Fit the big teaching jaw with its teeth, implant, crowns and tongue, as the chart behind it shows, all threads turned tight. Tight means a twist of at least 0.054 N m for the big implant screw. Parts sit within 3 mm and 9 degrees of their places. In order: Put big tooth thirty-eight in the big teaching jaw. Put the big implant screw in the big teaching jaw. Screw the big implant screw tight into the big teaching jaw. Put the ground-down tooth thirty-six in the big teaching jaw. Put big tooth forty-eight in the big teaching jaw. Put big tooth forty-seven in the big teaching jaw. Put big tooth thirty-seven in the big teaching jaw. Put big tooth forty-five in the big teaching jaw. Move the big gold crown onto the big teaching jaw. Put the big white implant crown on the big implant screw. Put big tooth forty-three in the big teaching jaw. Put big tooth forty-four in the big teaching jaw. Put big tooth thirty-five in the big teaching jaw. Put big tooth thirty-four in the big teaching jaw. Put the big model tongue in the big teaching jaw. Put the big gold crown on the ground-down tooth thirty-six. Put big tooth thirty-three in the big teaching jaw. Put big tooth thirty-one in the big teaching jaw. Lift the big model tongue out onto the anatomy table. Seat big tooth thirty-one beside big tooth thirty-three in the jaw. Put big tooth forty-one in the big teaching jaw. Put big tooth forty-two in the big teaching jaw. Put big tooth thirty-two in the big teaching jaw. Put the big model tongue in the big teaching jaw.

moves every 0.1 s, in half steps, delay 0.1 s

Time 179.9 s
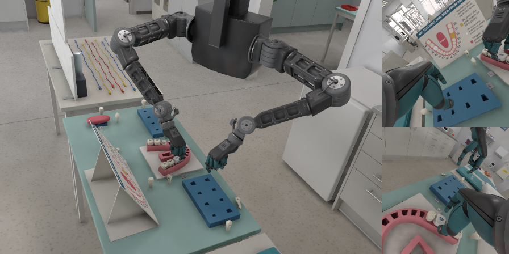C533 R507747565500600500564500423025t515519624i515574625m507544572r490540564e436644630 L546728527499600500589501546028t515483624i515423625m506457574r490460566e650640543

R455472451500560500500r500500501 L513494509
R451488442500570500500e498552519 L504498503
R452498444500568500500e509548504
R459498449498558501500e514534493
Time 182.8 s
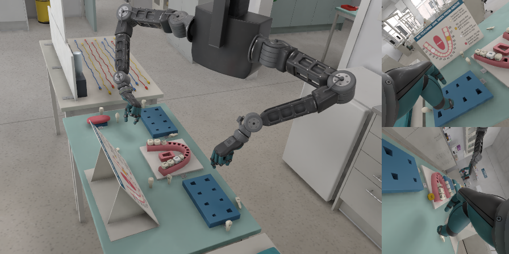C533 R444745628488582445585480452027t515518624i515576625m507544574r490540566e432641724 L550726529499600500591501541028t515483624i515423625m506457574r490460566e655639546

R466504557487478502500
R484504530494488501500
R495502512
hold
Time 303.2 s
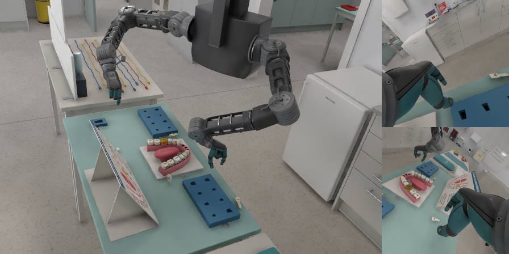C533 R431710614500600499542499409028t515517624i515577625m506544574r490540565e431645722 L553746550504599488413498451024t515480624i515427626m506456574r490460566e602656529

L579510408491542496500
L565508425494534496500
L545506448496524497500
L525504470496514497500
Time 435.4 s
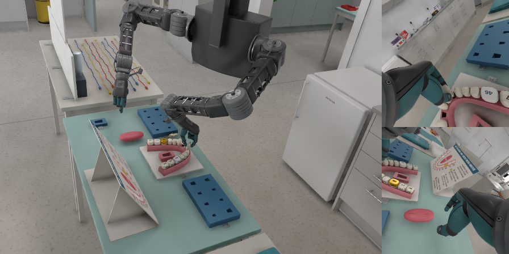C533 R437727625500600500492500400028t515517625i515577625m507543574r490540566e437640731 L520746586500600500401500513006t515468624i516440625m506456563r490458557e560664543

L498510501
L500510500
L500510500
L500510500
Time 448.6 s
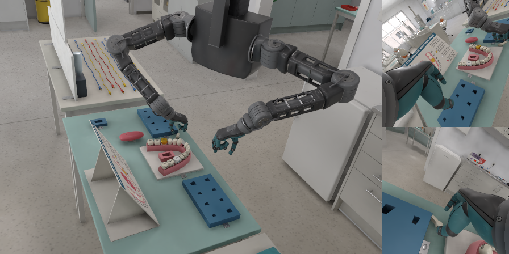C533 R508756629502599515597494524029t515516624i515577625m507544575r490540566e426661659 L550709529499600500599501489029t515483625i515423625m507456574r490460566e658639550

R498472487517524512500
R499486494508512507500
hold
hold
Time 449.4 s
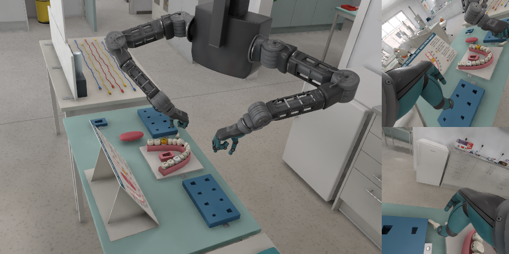C533 R508750627498597526600500508027t515518624i515576625m507544574r490540566e426659658 L550709529499600500599501489029t515483625i515423625m507456574r490460566e658639550

R489498470520520499500t500504500i500497500m500500499r500500499
R485498456526528498500t500499500i499500500m500500501r500500501
R484496450528532497500t500499500
R483496453527532495500i500501500e509508482
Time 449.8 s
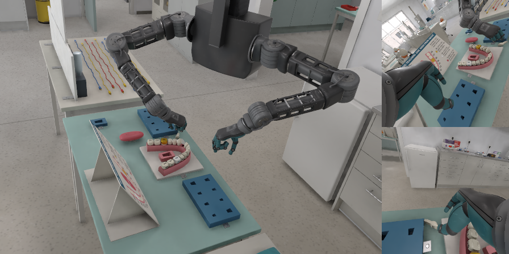C533 R506749619506590542599499488024t515520624i515574625m506544575r490540566e427661655 L550709529499600500599501489029t515483625i515423625m507456574r490460566e658639550

R486498464522524495500
R491498478514516497500
R497500490m500500499
R498500496502502499500
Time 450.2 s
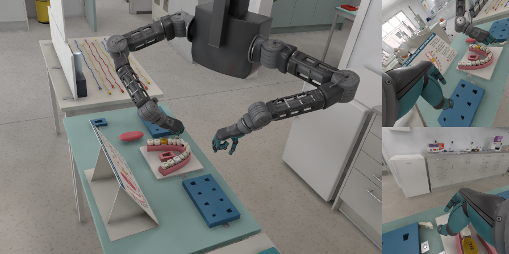C533 R504748614514585551597499476025t515519624i515574625m506544575r490540567e428662653 L550709529499600500599501489029t515483625i515423625m507456574r490460566e658639550

hold
R500500500
R501502502
R502508508
R505518515501498502500
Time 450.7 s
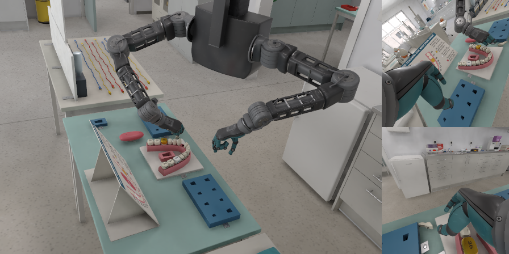C533 R504749614514585551597498476024t515519624i515574625m506544574r490540567e428662653 L550709529499600500599501489029t515483625i515423625m507456574r490460566e658639550

R509532527501494502500
R514544536498492501500
R514548540498492501500
R513546538501492502500e510518497
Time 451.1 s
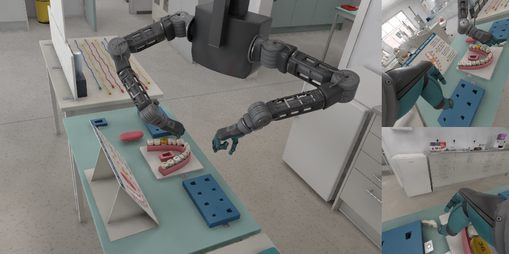C533 R505755619512585552598499479024t515519624i515574625m506544574r490540567e429665654 L550709529499600500599501489029t515483625i515423625m507456574r490460566e658639550

R510542533501494502500t500505500i500496500r500500499e510518497
R507538528t500502500i500498500e509518500
R504530521t500504500i500496500
R504518512t500499500i499500500
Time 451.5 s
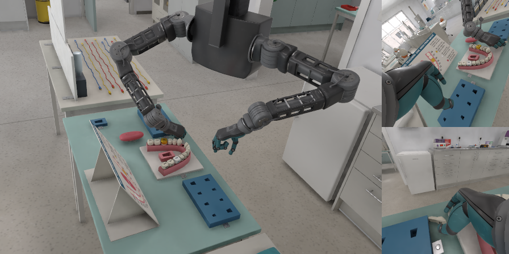C533 R508764627509585553599500483020t515522624i515572625m506544574r490540566e431670654 L550709529499600500599501489029t515483625i515423625m507456574r490460566e658639550

R502508504i500501500
Ri500501500
Rt499504500i500496500
hold
hold
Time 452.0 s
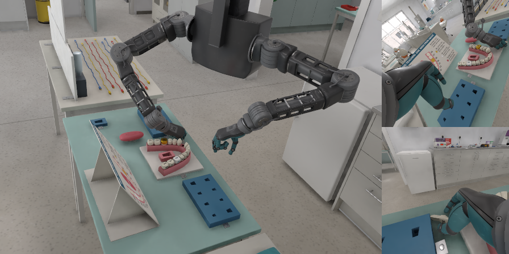C533 R508766628509585552598500483020t516522624i515571625m506544574r490540566e432671654 L550709529499600500599501489029t515483625i515423625m507456574r490460566e658639550

Rt500504500i500495500
Rt499504500
Rt499504500i500495500
Rt499504500i500495500
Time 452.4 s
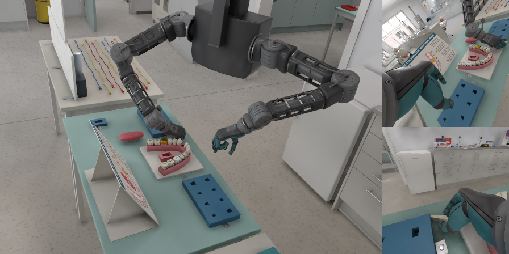C533 R508766628509585552598500483012t516528624i515565625m506544574r490540566e432671654 L550709529499600500599501489029t515483625i515423625m507456574r490460566e658639550

Rt499505500i500495500
Rt499505500i500495500
Rt499500500
Rt500505498i501495498
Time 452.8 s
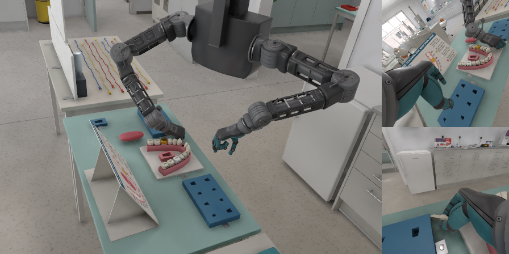C533 R508766628509585553598500483007t516530625i515562626m506544574r490540566e432671654 L550709529499600500599501489029t515483625i515423625m507456574r490460566e658639550

Rt500509497i501491497m500500498r500500498
Rt500513496i502489496m500500497r500500497
Rm500500497r500500497
Rm500500497r500500497
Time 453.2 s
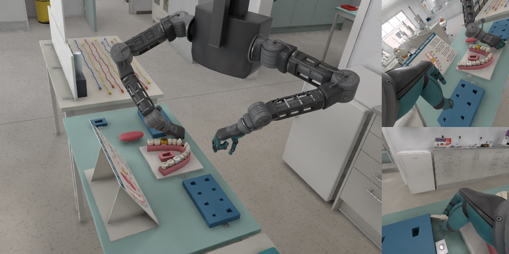C533 R508766628509585552598500483006t516531624i516560625m507544572r490540564e432671654 L550709529499600500599501489029t515483625i515423625m507456574r490460566e658639550

Rm500500497r500500497
Rt500510497i501491497m500500497r500500497
R500498500t499505499i500496499m500500497r500501497
R500488500t500505499m500500497
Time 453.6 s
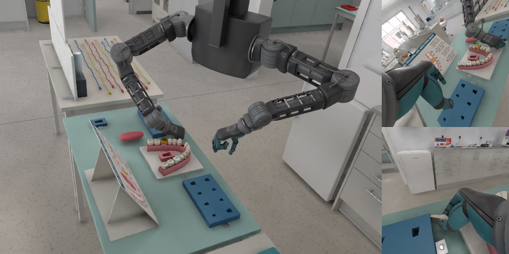C533 R508766628509585552598500483006t516531624i516560625m507544568r490540560e432671654 L550709529499600500599501489029t515483625i515423625m507456574r490460566e658639550

R500474500r500501499
R500450500r500501500
R499430498497502499500e476458514
R501426493490512503500m500500501r500500501e470448529
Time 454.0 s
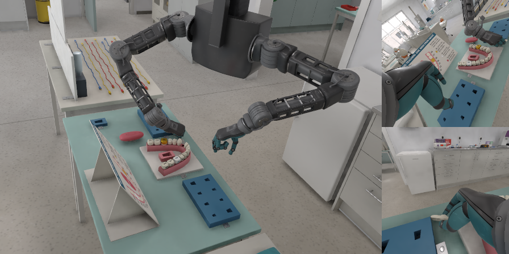C533 R508761628509585552598500483006t515531624i515560626m507544566r490542558e430668656 L550709529499600500599501489029t515483625i515423625m507456574r490460566e658639550

R502436490483524506500e471452544
R504454485473536509500e473454554
R504472480468544512500e478458554
R505484479471542513500e484458530
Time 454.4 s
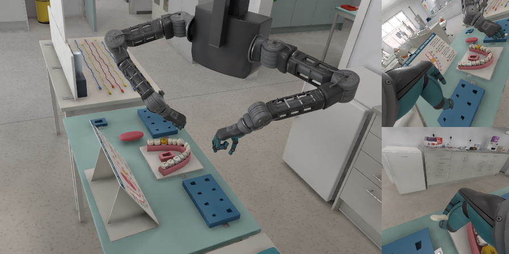C533 R508747625513592536593501463006t515531624i515561626m507544567r490542559e422655667 L550709529499600500599501489029t515483625i515423625m507456574r490460566e658639550

R508490485475534513500i501494498e491476522
R508490485479530513500t501507498i501493498m500500499e497508542
R509492487480532514500t501506499i501495499e504544570
R508494485479534517500e515566580
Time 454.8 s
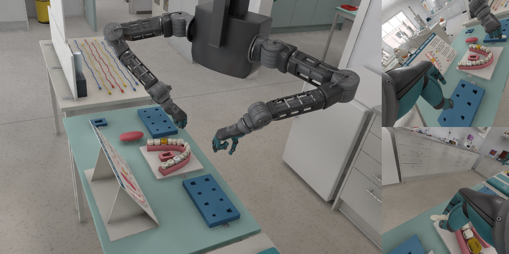C533 R510745621511598518582501443006t515531624i516560625m507544567r490542559e421653671 L550709529499600500599501489029t515483625i515423625m507456574r490460566e658639550

R507494483479536520500t501507498i501494498e524570573
R505494479479540524500t501508498i501492497r500501499e529570553
R507492474478546531500t501509497i501491497m500501499r500501498
R510490470478550536500t501511497i501489497m500501498
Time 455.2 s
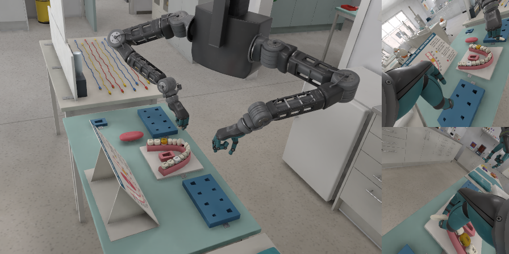C533 R511744616498600500561502421006t516531624i516560625m507544566r490542559e427671686 L550709529499600500599501489029t515483625i515423625m507456574r490460566e658639550

R514490466478554540500m500501498r500501498
R513490464481556543500t501511497m500500498
R515490463487556545500i502489496
R515490463491556545500e605592407
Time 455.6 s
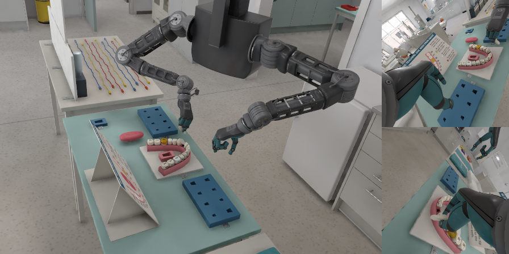C533 R512742610472596493531502405006t516531624i516560626m507545564r490543556e437687680 L550709529499600500599501489029t515483625i515423625m507456574r490460566e658639550

R515492463497554547500e615578399
R515492463502550544500e624570431
R514494470505542536500e639576500
R511498481507534528500e645570548
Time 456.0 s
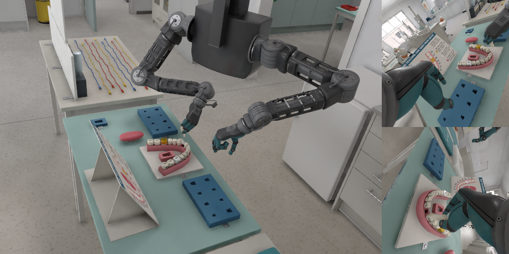C533 R514739602444583506491501400006t516531624i516560625m507545563r490543556e460704663 L550709529499600500599501489029t515483625i515423625m507456574r490460566e658639549

R506502486508530525500e640552550
R504510482508528525500e621530526
R506522481509524522500e600516508
R505534488506516517500e574508510
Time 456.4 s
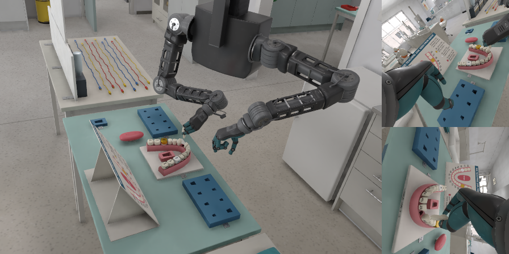C533 R515739599434571524467502405006t516531624i516560625m507545563r490543556e488715672 L550709529499600500599501489029t515483625i515423625m507456574r490460566e658639549

R503540496504508507500e549504518
R500534500502502504500e530502520
R499522498t501508498i501493498e520502517
R500512500t501505499i500496499m500500501
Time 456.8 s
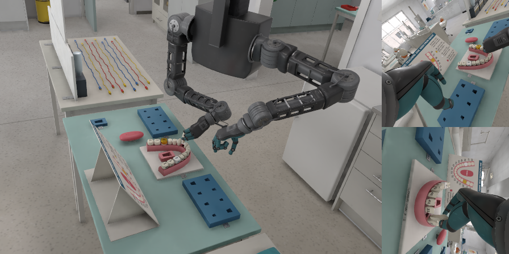C533 R515746598431565532460502409006t516531624i516560625m507545563r490543556e501716675 L550709529499600500599501489029t515483625i515423625m507456574r490460566e658639550

Rm500500502r500499501
Rm500499503r500499502
hold
hold
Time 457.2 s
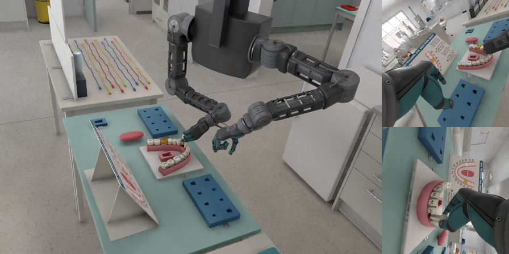C533 R515748598431565532460502408006t516531624i515560625m507544566r490542558e501716676 L550709529499600500599501489029t515483625i515423625m507456574r490460566e658639550

R501502497499500498500
R500506496e514500506
R500508496e522500512
R502510499m499500501r500499501e520500512
R500510500
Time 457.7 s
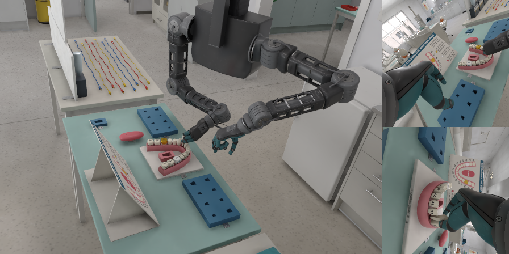C533 R515749597431565532460502408006t516531624i515560625m507544566r490542558e504716677 L550709529499600500599501489029t515483625i515423625m507456574r490460566e658639550

R500510500
R500510500
R500512500
R500510500
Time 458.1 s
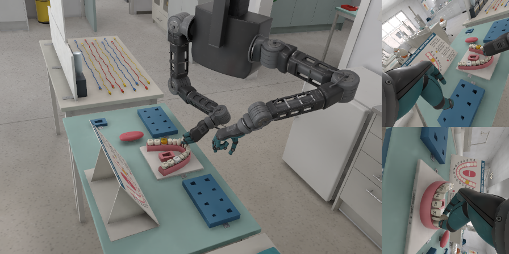C533 R515751597431565532460502408006t516531624i515560625m506544567r490541559e505716678 L550709529499600500599501489029t515483625i515423625m507456574r490460566e658639550

R500510500
R500510500
R500512500
R500510500
